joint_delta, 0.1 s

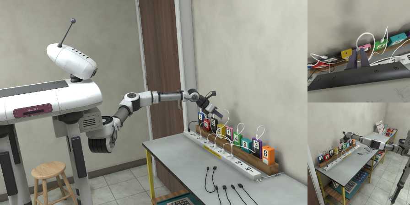R joints -53 106 101 69 -100 -40 -12, 997 185 222, 73 -8 -68, -11 -99 0, 11. Torso joints 612. Base. Camera 29 -1390 822, 32 91 -26, 93 -35 -10

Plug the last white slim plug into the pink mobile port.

R526515581541696639235489 B500500500
